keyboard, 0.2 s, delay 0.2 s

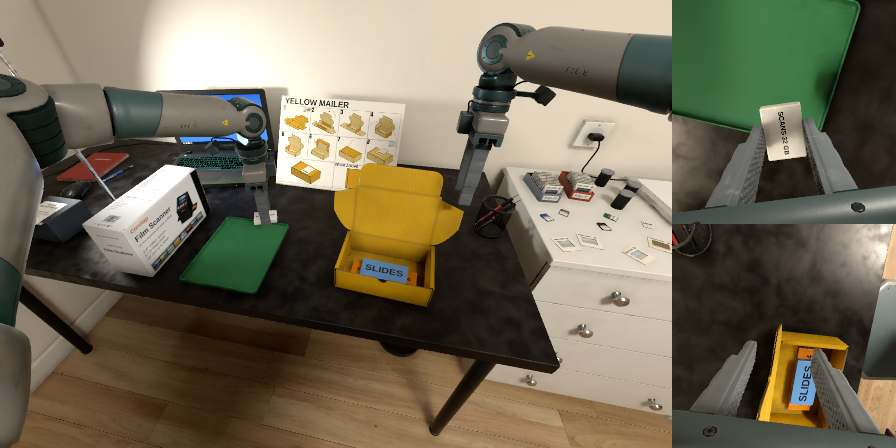R 272 339 508, -3 99 -12, -26 -12 -96, 60. L -188 471 596, 0 100 1, -19 -1 98, 41. Base. Head 12 40. Camera 559, 0 65 76, 100 0 0

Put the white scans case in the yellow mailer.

L> d43 r1 s33 e6 x4
